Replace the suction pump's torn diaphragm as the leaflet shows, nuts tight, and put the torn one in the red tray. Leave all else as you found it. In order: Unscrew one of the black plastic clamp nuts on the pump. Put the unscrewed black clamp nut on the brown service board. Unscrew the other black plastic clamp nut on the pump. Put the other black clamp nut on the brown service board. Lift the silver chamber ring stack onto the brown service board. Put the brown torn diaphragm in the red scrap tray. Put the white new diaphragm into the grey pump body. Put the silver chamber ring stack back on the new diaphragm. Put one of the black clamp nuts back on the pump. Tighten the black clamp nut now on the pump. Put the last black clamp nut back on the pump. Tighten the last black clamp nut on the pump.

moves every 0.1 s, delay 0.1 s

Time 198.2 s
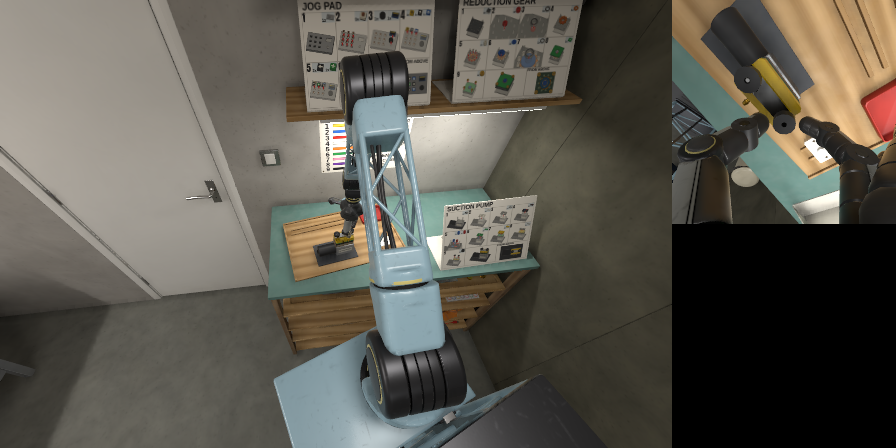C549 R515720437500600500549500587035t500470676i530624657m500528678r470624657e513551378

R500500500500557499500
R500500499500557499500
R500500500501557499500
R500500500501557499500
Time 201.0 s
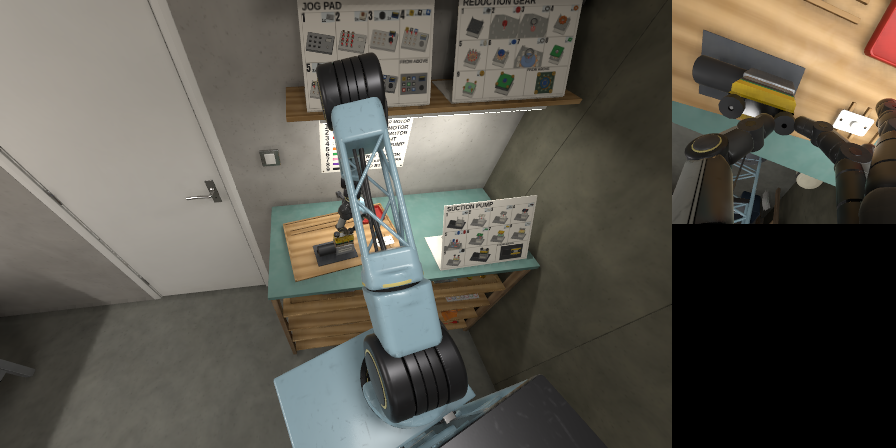C549 R514720437500600500578500563021t500477675i530607670m500521677r470607671e506552377

R500499500500439501500
R500499500499439501500
R500500500499439501500i500499500r500499500
R500500500500439500500r500501499
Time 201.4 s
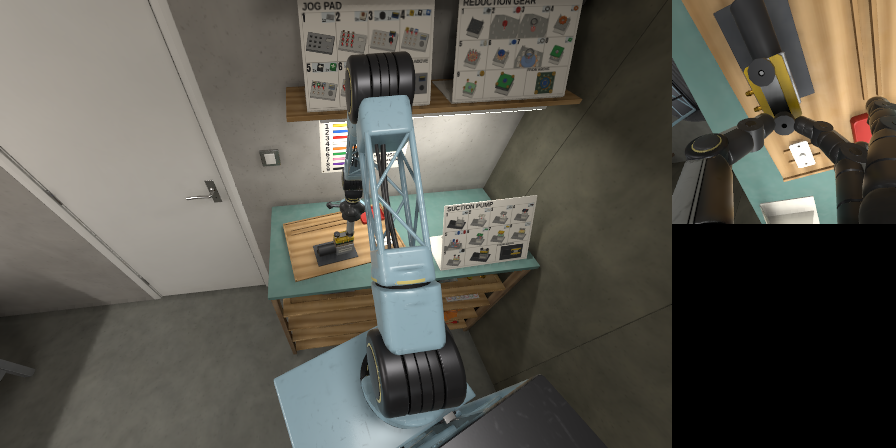C549 R514720437500600500503500600021t500477675i530600675m500521677r470602674e519551379

R500499500500439500500
R500499500500439500500i500498501r500498501
R500500500499439501500
R500499500500440501500
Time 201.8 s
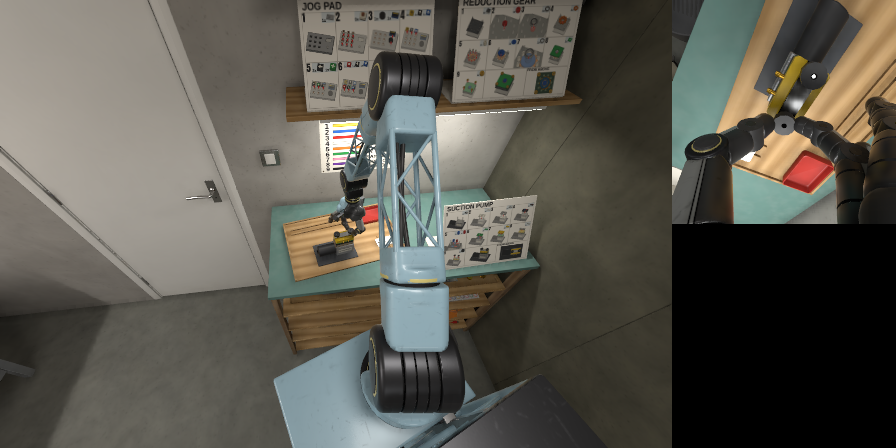C549 R514720437501600500426500567021t500477675i530599675m500521677r470602673e531551380

R500499501500441501500
R499500500500442500500
R499500500500443500500
R500499500500444500500
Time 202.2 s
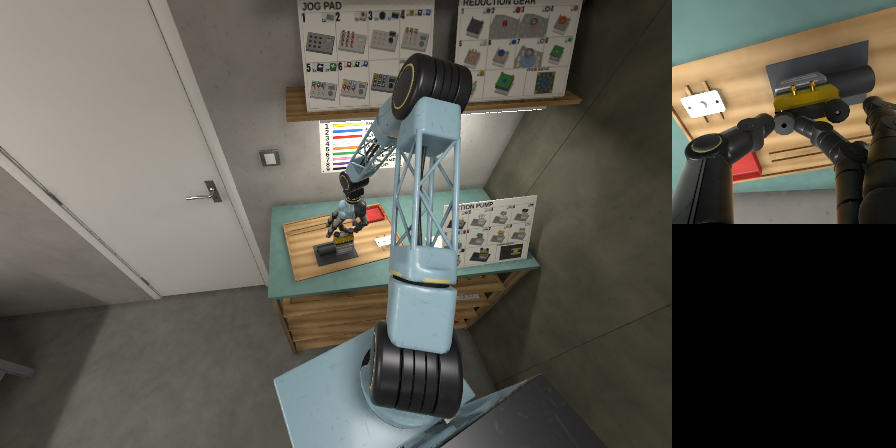C549 R514720437500600500400500490021t500477675i530597676m500521677r470600675e544554381

R500499500500445500500
R500500500500447500500
R500501500500448501500
R500500500500449501500
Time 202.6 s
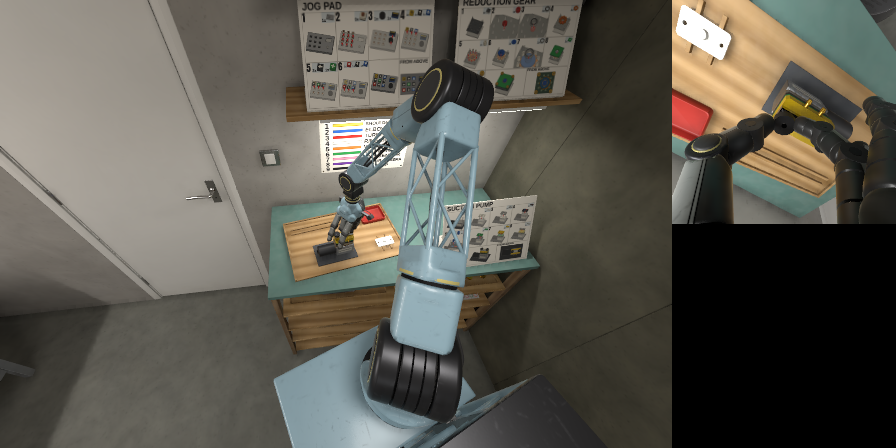C549 R514720437500600500436501423021t500477675i530597676m500521677r470599675e555558381

R500499500500449500500
R499498500500450500500e527515500
R499499500500451500500
R501499500500465500500
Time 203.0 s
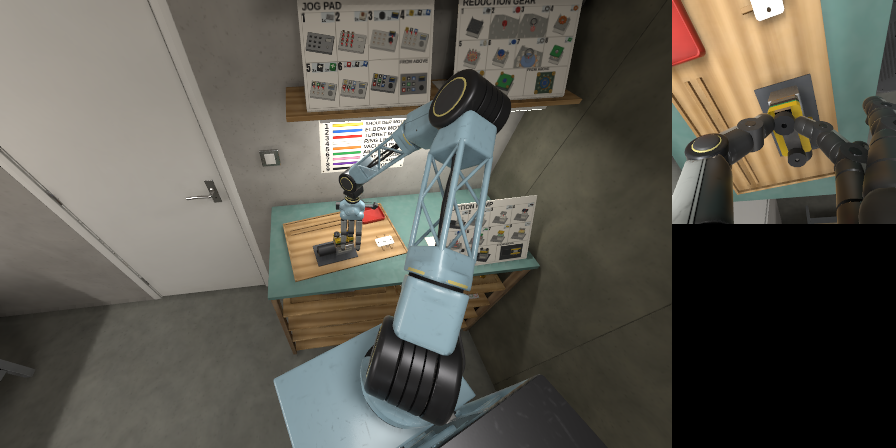C549 R514719437500600501494501400021t500477675i530597676m500521677r470599675e566563381

R500499500500484500500
hold
hold
hold
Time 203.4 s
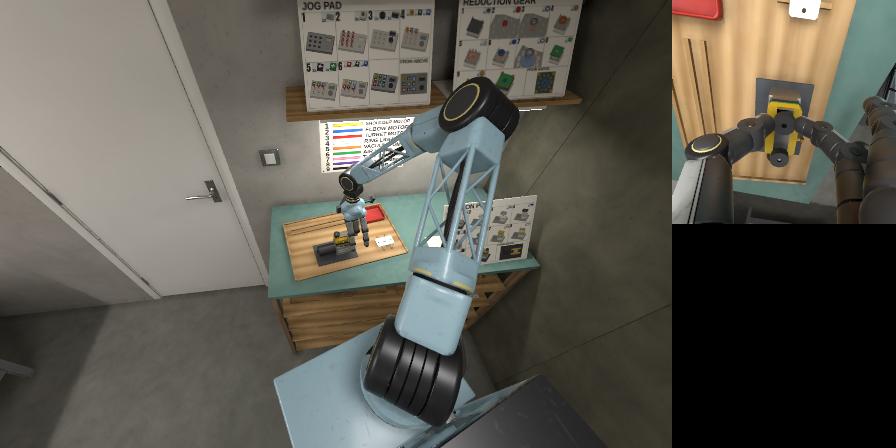C549 R514719437500600500534500406021t500477675i530597676m500521677r470599675e571566381

R500494500
R499488499500502500500
R494482496500510500500
R487482492500521500500
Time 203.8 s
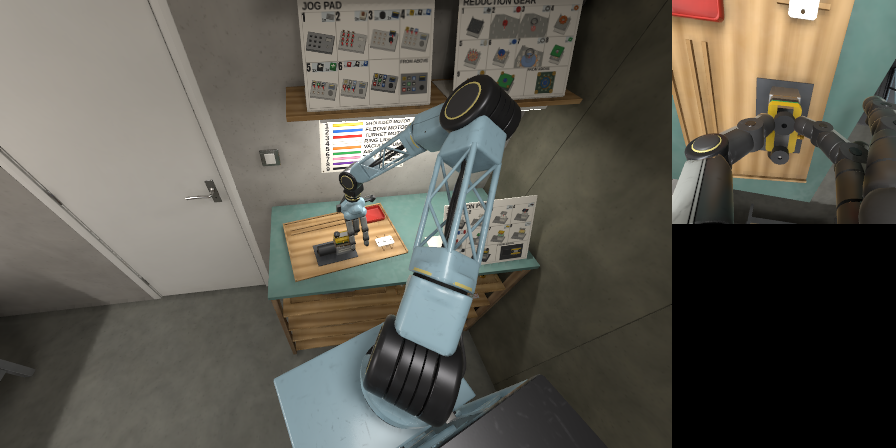C549 R514718437500600500533500406021t500477675i530597676m500521677r470599675e571564380

R478487488500531500500
R472495484500537500500
R471500482499541500500
R471501482499542500500
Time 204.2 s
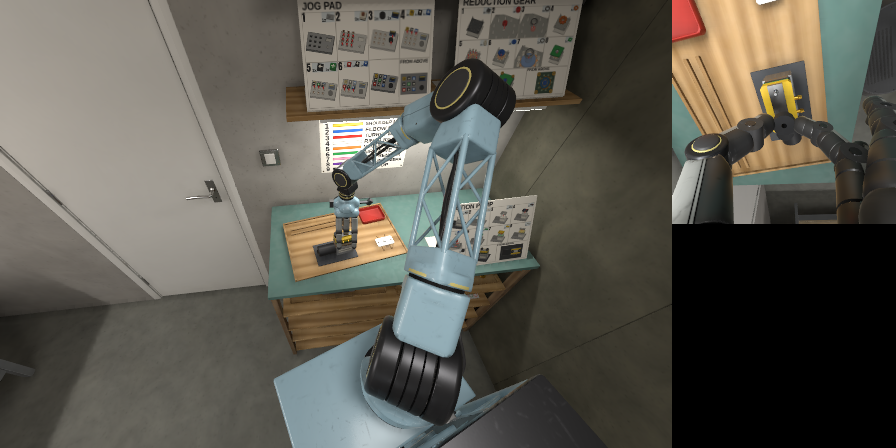C549 R507712433500600501495501400021t500477675i530597676m500521677r470599675e561556378

R470500482500542500500e459486498
R469500482500543500500
R469500481500544500500
R468500482500544500500
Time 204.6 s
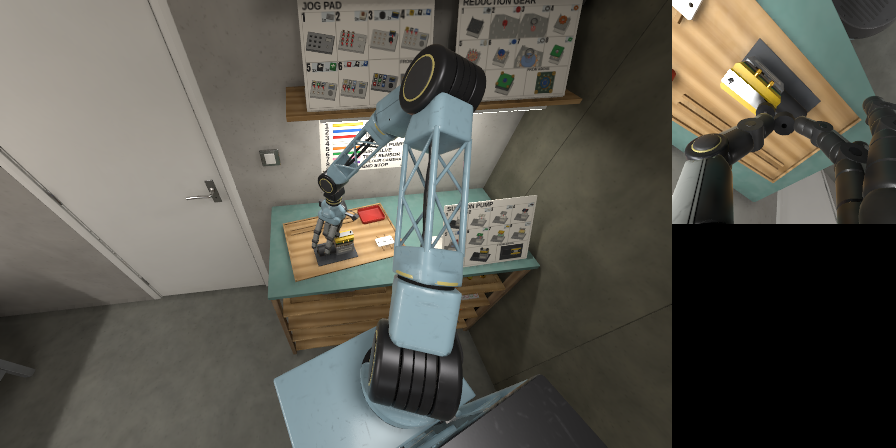C549 R494712426500600500439500420021t500477675i530597676m500521677r470599675e544550377

R467501481500545499500
R467501480499546499500
R467505480499547500500
R468509481500547500500
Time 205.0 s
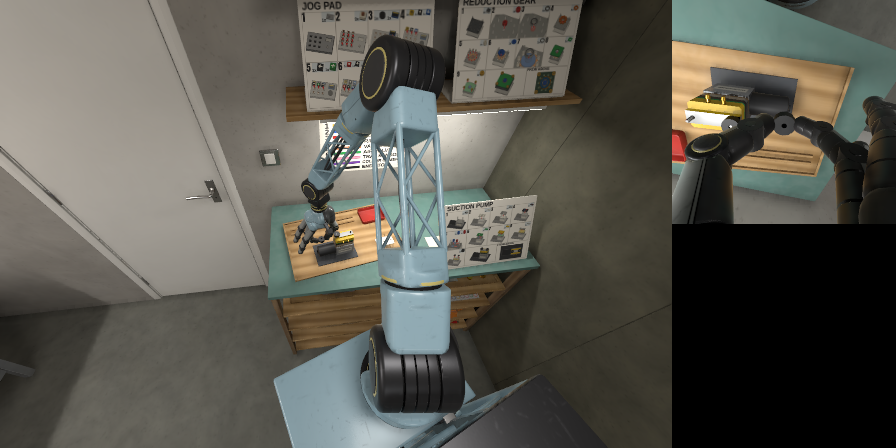C549 R481713418500600500404500472021t500477675i530597676m500521677r470599675e524545374

R470517482500548500500
R472524483500550500500
R478533486500553500500
R485539491500554499500
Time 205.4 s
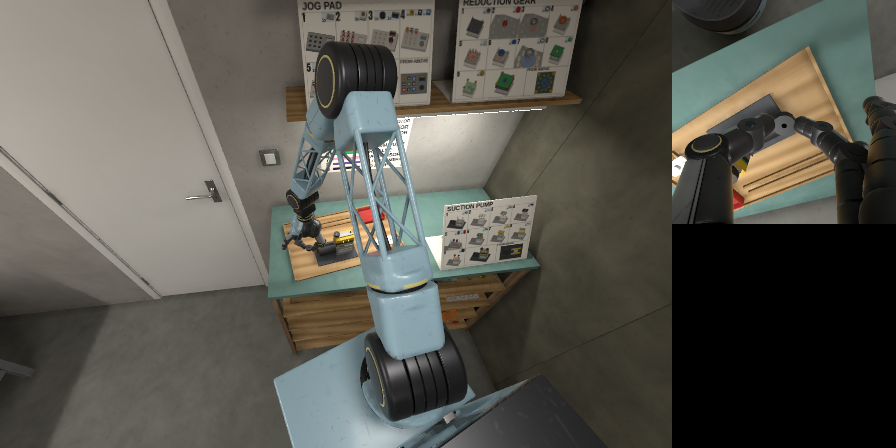C549 R470717412500600500405500531021t500477675i530597676m500521677r470599675e503546372

R491544495500552499500
R496546498501546500500
R500545499501535500500
R501540499501518500500
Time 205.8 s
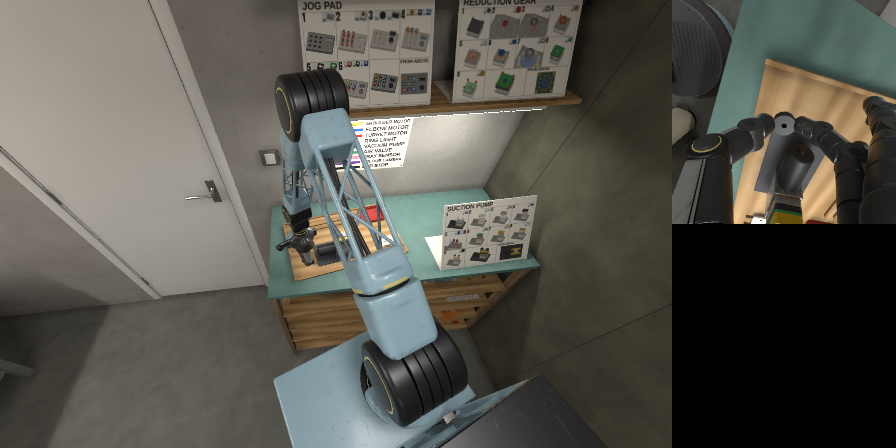C549 R464736408500600499457501590021t500477675i530597676m500521677r470599675e485558374

R500531500
R500520500
R501511500
hold
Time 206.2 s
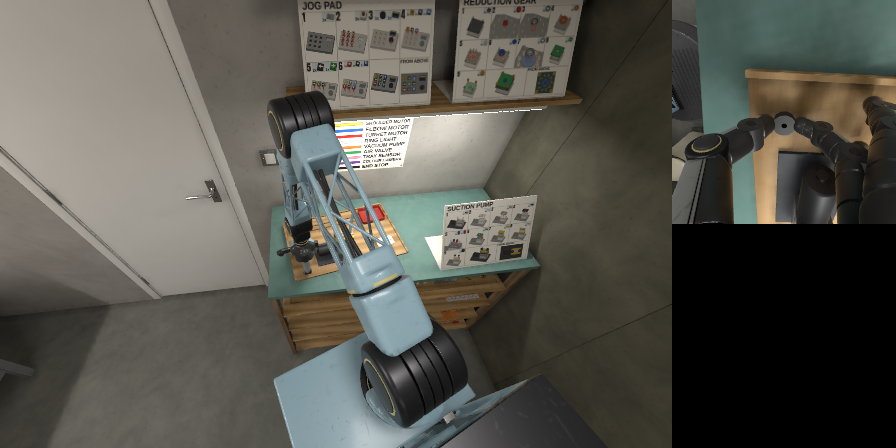C549 R464749408500600500472500596021t500477675i530597676m500521677r470599675e480569379

hold
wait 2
Rt500505498i500499500m500491497
Rt500501500i500499500m500499500
Rt500499500i500501500m500501500
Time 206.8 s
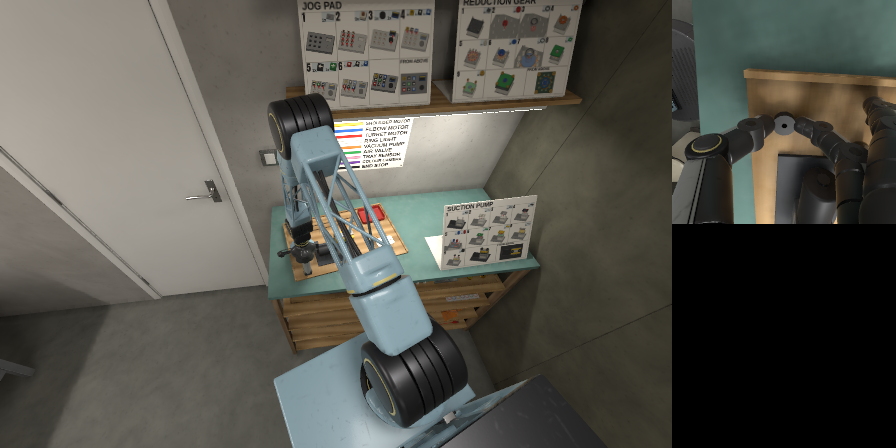C549 R464750408500600500472500596021t500477675i530597676m500521677r470599675e480570379

Ri500501500
Rt500499500
Rt500498500m500501500
Rt500495500m500504500
Rt500494500m500505500
hold
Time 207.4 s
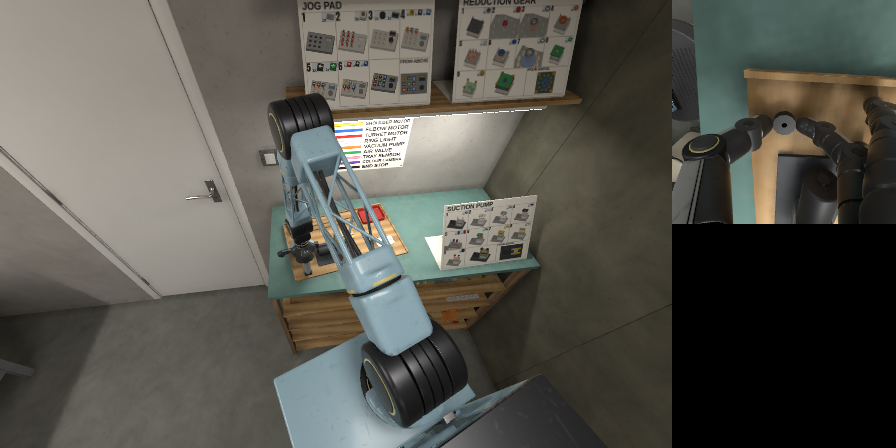C549 R464750408500600500472500596028t500474675i530597676m500525678r470599675e480570379

Rt500496500m500503500
R500496500m500502500
R500486500
R500472500i500509495m500499500r500508495
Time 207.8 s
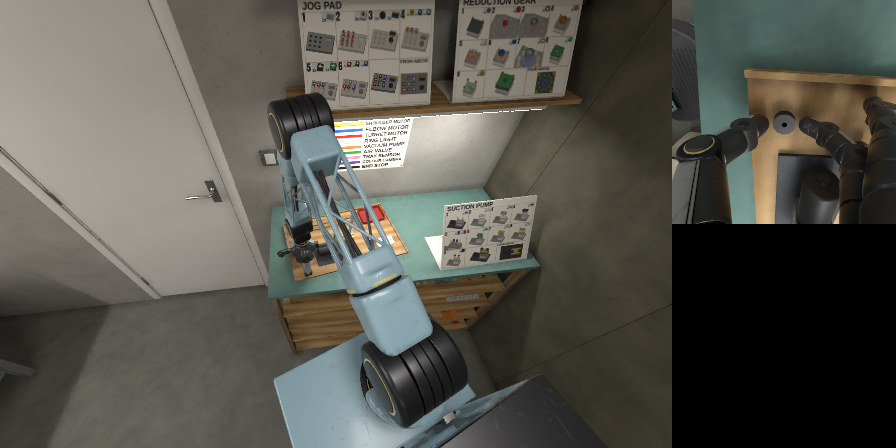C549 R465749408500600500472500596036t500470675i530597676m500528678r470599675e480570379

R500457500t500501500i500515491m500499500r500515491
R500453499500510500500i500520487r500519487
R500457501500529500500i500517487
R502465501499545500500i500512490r500509492
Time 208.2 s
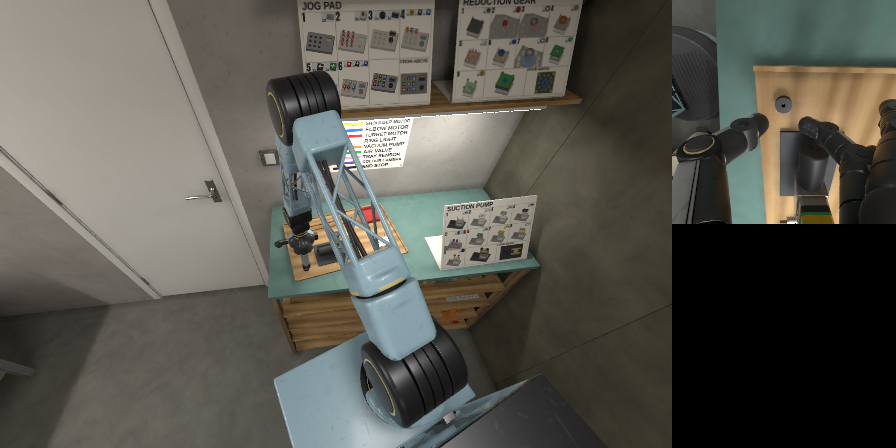C549 R464733408500600501480499598035t500470675i530614666m500528678r470615665e483557373

R504470503499555500500i500508494r500507494
R507473505499558500500t500500501
R510476507500559499500r500503497
R512478509500559499500r500502499
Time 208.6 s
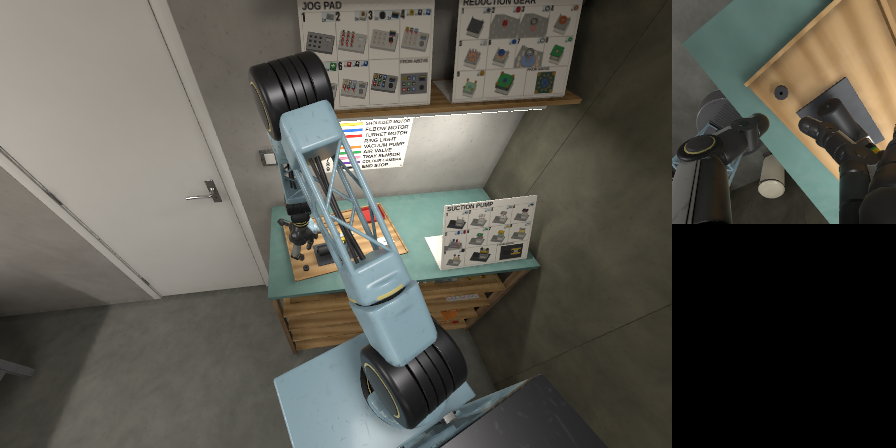C549 R466722409499600500545500589034t500470675i530624657m500528678r470623658e479548363

R515481511500559499500
R519484513500559500500
R521489515500558500500i500500499e487502492
R522493516500558499500e486506496
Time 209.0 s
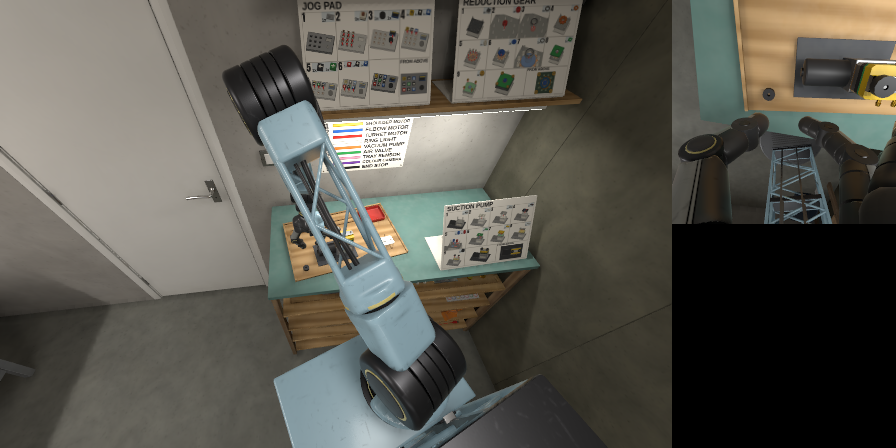C549 R473713414499600500599501516034t500470676i530624657m500528678r470625657e473545356

R522496516500558499500i500501499e482511498
R522498516500558499500
R522500516500557500500
R522501516500556499500
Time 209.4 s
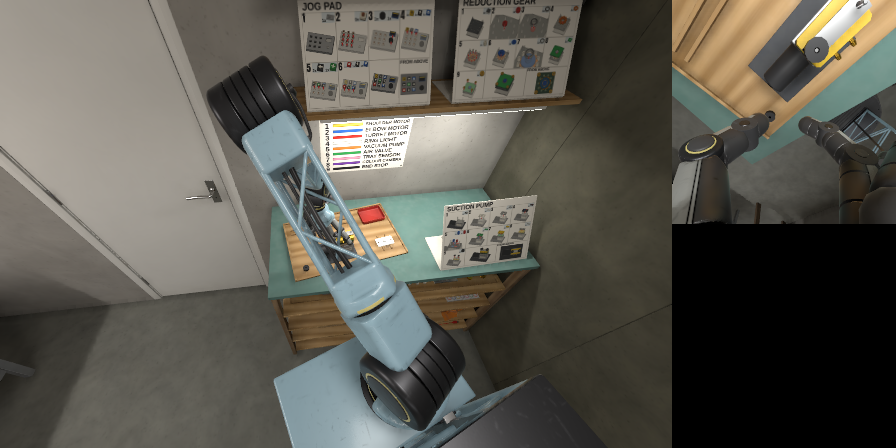C549 R482712421500600500579500439034t500470676i530625656m500528678r470625657e467549355

R522501516500555499500
R521501515501554499500
R521501515501552500500
R521501514500551500500
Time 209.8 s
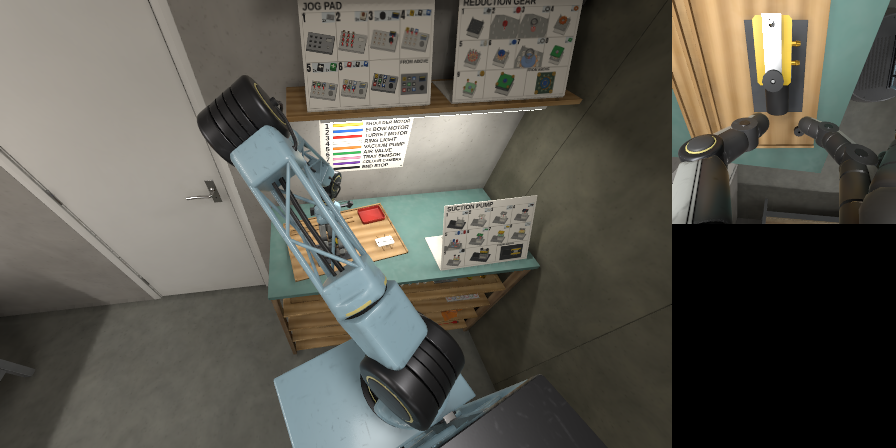C549 R491712427500600500513500401034t500470676i530625657m500528678r470625657e460556356

R520501514500544500500
R518501513500535499500
R513501508500521499500
R506500504500509500500
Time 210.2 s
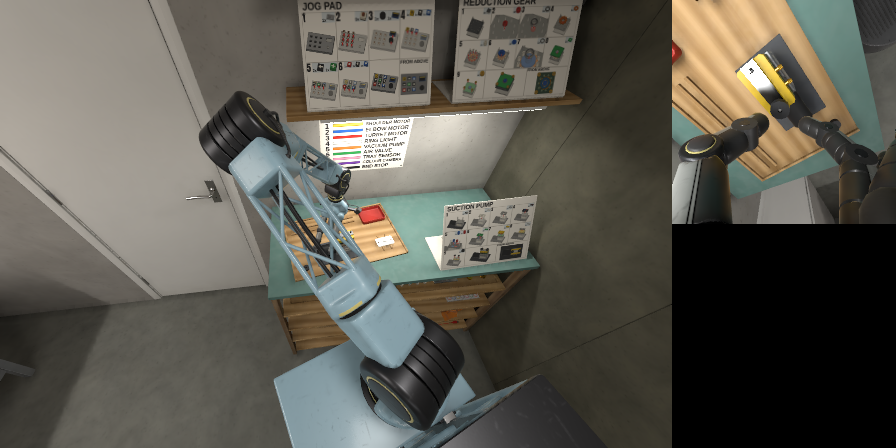C549 R499713432500600500457500410034t500470676i530625657m500528678r470625657e457564359

hold
hold
R500508499
R500516500
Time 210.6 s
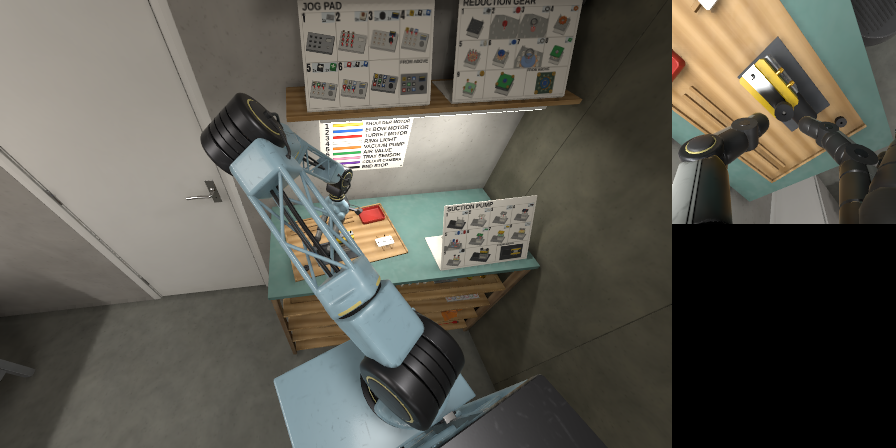C549 R499713433500600500454500411034t500470676i530625657m500528678r470625657e457565360

R500520500
R500517501
R500511499
hold
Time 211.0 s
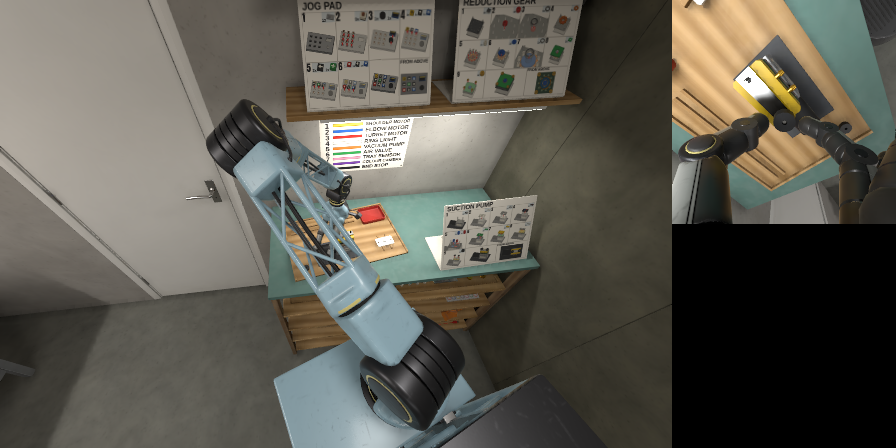C549 R499720433500600500454500411034t500470676i530625657m500528678r470625657e457569363

hold
hold
Rt500504500m500498501
R500500500500499500500t500506500m500496501
R500500500500498500500m500496500
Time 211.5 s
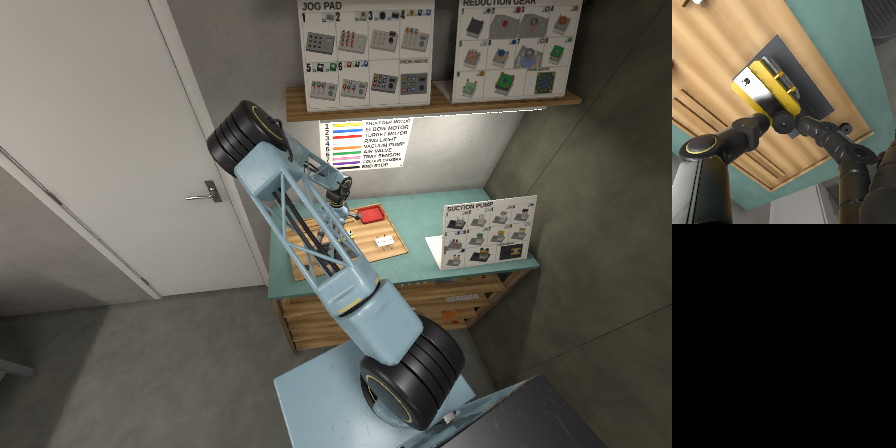C549 R499721432500600500454500411034t500471676i530625657m500527678r470625657e457569363

Rt500506500m500494500
R500500500500498500500t500501500m500494500
R500500500500497500500t500502499m500499499
R500500500500495500500t500506498i500498502m500493497r500498502
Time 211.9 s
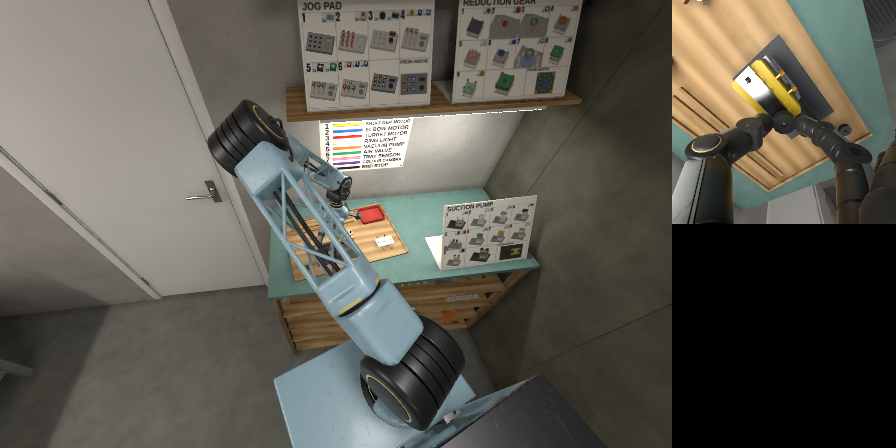C549 R499721433500600500457500410025t500475677i530625657m500523679r470625657e457569363

R500500500500490500500t500510496i500493506m500488495r500494505
R500500500500476500500t500512496i500493506m500484494r500493506e507494502
R500499500500462500500i500492506r500493506
R501499500500454500500i500492506r500492506
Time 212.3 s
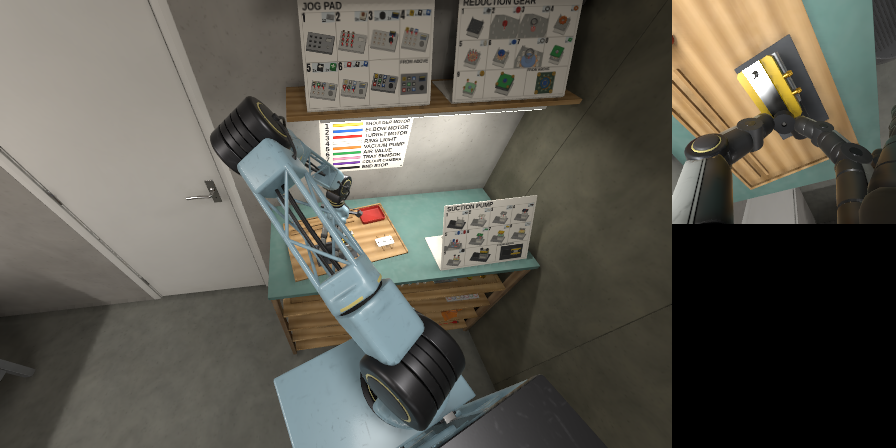C549 R499721433500600500479500402022t500477676i530619662m500522677r470619662e459568364

R501499500500452500500i500492506r500492506
R501499500500451500500i500492505m500485495r500492506
R500499499500450501500i500492505r500492505
R500499500500449501500i500492505r500494504
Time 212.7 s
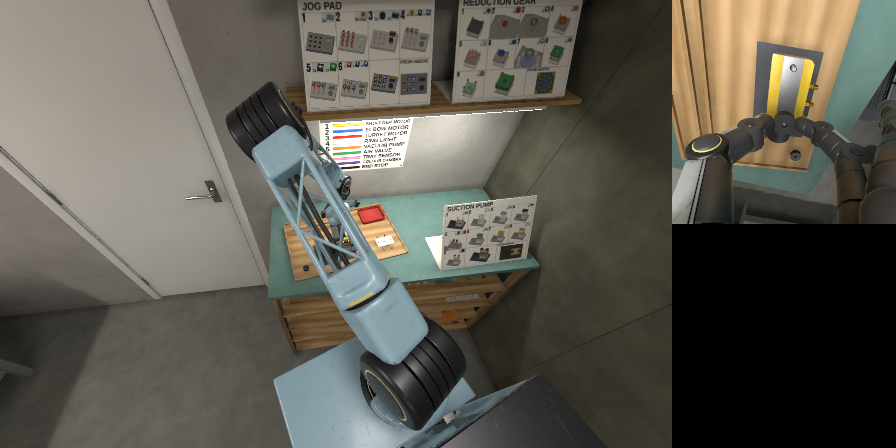C549 R499721433501600500537500407021t500477676i530611668m500522677r470611668e467562366

R501499500500448500500i500492505r500497501
R500499500500446500500i500492505r500497502
R500499500500445500500
R500499500500445501500r500495503
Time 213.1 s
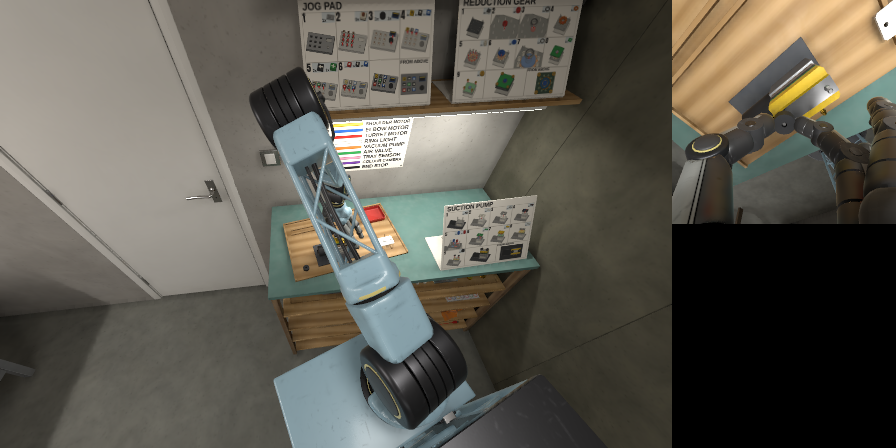C549 R499721433501600500590500456021t500477676i530601674m500522677r470605672e477557369

R501499500500444501500i500499500r500498501
R500499500500442500500
R500499500500441500500r500499500
R500499500499441500500i500498501
